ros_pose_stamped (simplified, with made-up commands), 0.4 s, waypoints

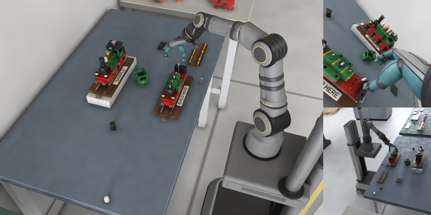R 487 -219 171, 0 0 -100, 100 5 0, 61, tips 13 3 104, 20 76 105, 5 76 105. Base. Camera 183 844 1061, 22 -64 -74, -95 -32 -1
pose: {position: {x: 0.4870, y: -0.2188, z: 0.1712}, orientation: {x: -0.690, y: -0.724, z: -0.001, w: 0.001}}
gripper: {position: 0.0606}
thumb: {thumb_x: 0.0128, thumb_y: 0.0025, thumb_z: 0.1044}
index: {index_x: 0.0198, index_y: 0.0755, index_z: 0.1055}
middle: {middle_x: 0.0053, middle_y: 0.0759, middle_z: 0.1054}
base: {forward: 0.0000, left: 0.0000, turn_left: 0.000}

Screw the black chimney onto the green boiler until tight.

pose: {position: {x: 0.5598, y: -0.0787, z: 0.1435}, orientation: {x: -0.560, y: -0.829, z: 0.001, w: 0.001}}
gripper: {position: 0.0607}
thumb: {thumb_x: 0.0129, thumb_y: 0.0021, thumb_z: 0.1044}
index: {index_x: 0.0198, index_y: 0.0755, index_z: 0.1054}
middle: {middle_x: 0.0053, middle_y: 0.0762, middle_z: 0.1054}
base: {forward: 0.0000, left: 0.0001, turn_left: 0.000}
